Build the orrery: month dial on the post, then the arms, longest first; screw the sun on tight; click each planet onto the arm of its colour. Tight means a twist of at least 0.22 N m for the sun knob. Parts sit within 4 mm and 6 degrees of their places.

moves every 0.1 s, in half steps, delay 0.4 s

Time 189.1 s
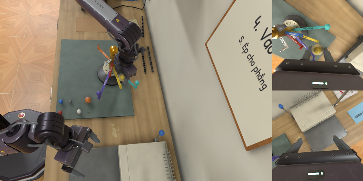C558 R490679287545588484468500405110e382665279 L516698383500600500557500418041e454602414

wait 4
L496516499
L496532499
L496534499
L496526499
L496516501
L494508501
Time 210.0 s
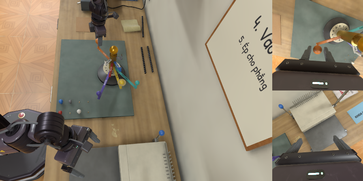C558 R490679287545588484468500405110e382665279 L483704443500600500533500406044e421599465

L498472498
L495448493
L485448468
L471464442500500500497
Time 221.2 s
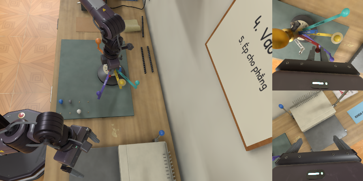C558 R489679287545588484468500405110e382665279 L501703395500600500534500406016e447601434

L496494501
L496490499
hold
L496488499
hold
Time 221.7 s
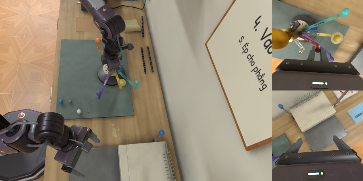C558 R490679286545588484468500405110e383665279 L501703395500600500533500406016e447601434

hold
L496490499500500500514
hold
hold
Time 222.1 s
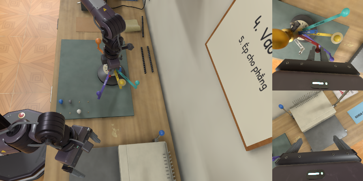C558 R490679287545588484468500405110e382665279 L501703395500600500533500406016e447601435

hold
hold
hold
hold
hold
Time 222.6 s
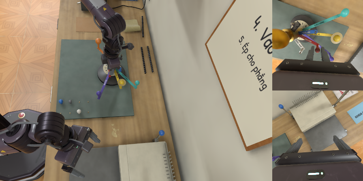C558 R490679287545588484468500405110e382665279 L501702395500600499534499406030e447600436

hold
hold
hold
L496470499
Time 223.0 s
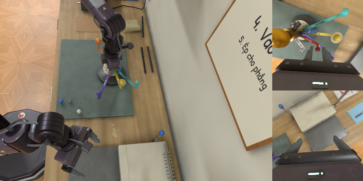C558 R490679287545588484468500405110e382665279 L501702395500600500534500406030e447600435

L489450496
L463462482
L432490468
L419518460
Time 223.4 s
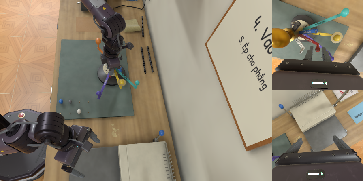C558 R490679287545588484468500405110e382665279 L501702395500600500534500406030e447600435

L415538461502500500503e500516500
L415544459e501518496
L417546458e503520493
L417546458
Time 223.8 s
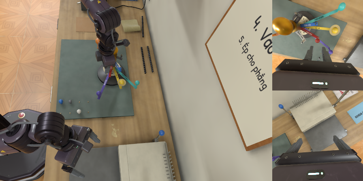C558 R490679287545588484468500405110e382665279 L493695391500600500533500406030e445597440

L415546459
L415544459
L415544461
L417544462
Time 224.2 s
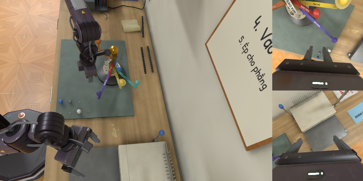C558 R490679287545588484468500405110e382665279 L475705383501600500534500406033e444601440

L423546463
L439546471
L458542478
L474534488
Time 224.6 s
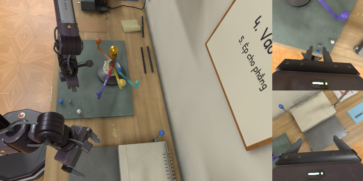C558 R490679287545588484468500405110e382665279 L457715374500600500534500406033e445609436

L487524494
L494512499
L498502500
hold
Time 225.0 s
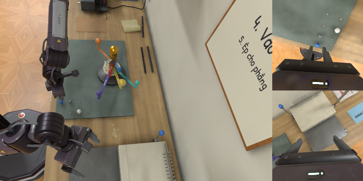C558 R490679286545588484468500405110e383665279 L443726367500600501534501406033e446617430

hold
hold
hold
hold
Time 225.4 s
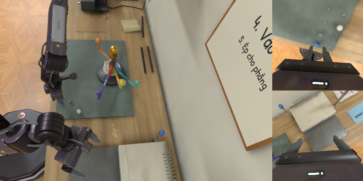C558 R490679286545588484468500405110e383665279 L442729367500600500533500406033e446619429

L500498502
hold
hold
hold
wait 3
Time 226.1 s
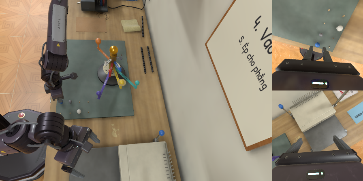C558 R490679286545588484468500405110e382665279 L442729367500600500533500406033e446619429

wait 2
L496520501
L496540501
L496546501e499518482
L498540498
L498530500
L498518500
L498508500
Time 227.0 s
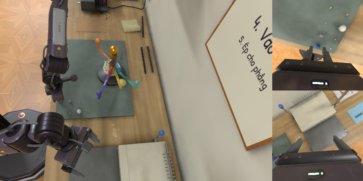C558 R490679286545588484468500405110e382665279 L442735367500600500534500406033e446621428

hold
hold
L498498500500500500467
hold
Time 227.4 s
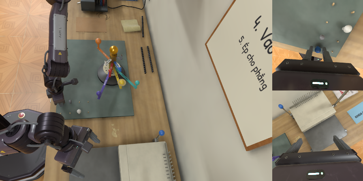C558 R490679286545588484468500405110e382665279 L442741367500600500533500406033e445624425

hold
hold
hold
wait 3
L498494500
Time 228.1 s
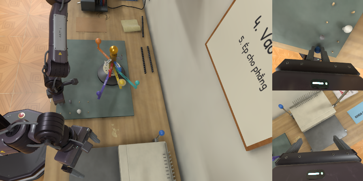C558 R490679286545588484468500405110e382665279 L442741367500600500533500406021e445624425

L498486500
L498476500
L500464500
L509446503
L522430511
L542430522
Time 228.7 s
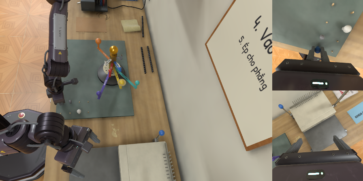C558 R490679286545588484468500405110e382665279 L442740367500600500533500406020e445624426

L562438533
L571444538
L577448537e497458523
L577448539e497462519
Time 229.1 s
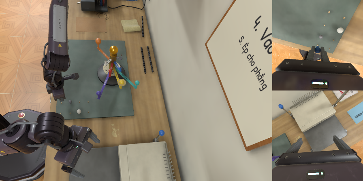C558 R490679286545588484468500405110e382665279 L445728368500600500533500406020e446618430

L575448539500500500500e496468515
L575448537e498468510
L577448537
L575448537
